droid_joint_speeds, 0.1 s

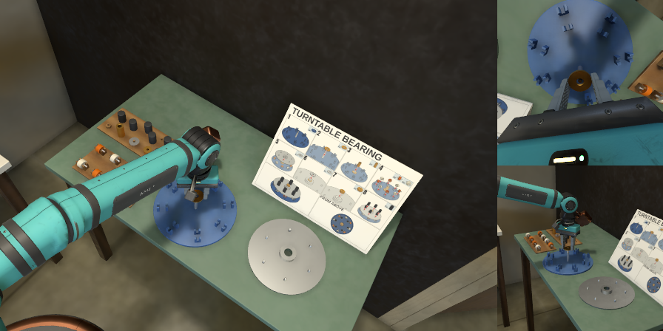R joints 3 4 102 0 73 -45, 692 -33 886, 0 0 -100, -67 74 0, 41. Camera 246 -393 1847, 53 26 -81, 60 -79 14

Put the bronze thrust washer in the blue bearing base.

[-0.01, 0.04, 0.12, 0.00, -0.16, 0.01, 0.72]
